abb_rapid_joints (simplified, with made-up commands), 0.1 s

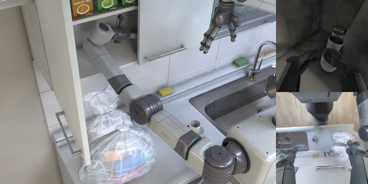R joints 157 9 -99 74 154 -110 -19, 340 14 777, 0 0 -100, 0 100 0, 126, tips 0 -75 146, 12 74 147, -12 74 147. L joints 89 14 -9 26 -104 94 -146, 732 158 663, 25 -88 -40, -93 -33 14, 24, tips 0 21 145, 12 -20 147, -12 -20 147. Torso joints 440. Camera -436 845 1440, 66 -40 -64, -51 -86 1
T_ROB_R: MoveAbsJ [157.1,9.5,-99.2,73.9,154.1,-109.6,-19.1], v10, fine, tool0;
T_ROB_R: g_MoveTo 126.1;
T_ROB_R: Set_thumb [0.0,-74.9,145.6];
T_ROB_R: Set_index [11.5,73.6,146.7];
T_ROB_R: Set_middle [-11.5,73.6,146.7];
T_ROB_L: MoveAbsJ [89.3,13.6,-9.4,26.1,-103.7,93.8,-145.5], v10, fine, tool0;
T_ROB_L: g_MoveTo 24.3;
T_ROB_L: Set_thumb [0.0,21.5,145.4];
T_ROB_L: Set_index [11.5,-19.7,146.9];
T_ROB_L: Set_middle [-11.5,-20.1,146.8];
Set_torso [439.6];

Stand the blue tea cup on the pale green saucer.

T_ROB_L: MoveAbsJ [89.1,12.6,-10.9,26.5,-104.5,93.1,-145.1], v150, fine, tool0;
T_ROB_L: g_MoveTo 24.6;
T_ROB_L: Set_thumb [0.0,21.4,145.5];
T_ROB_L: Set_index [11.5,-19.1,146.9];
T_ROB_L: Set_middle [-11.5,-20.8,146.7];
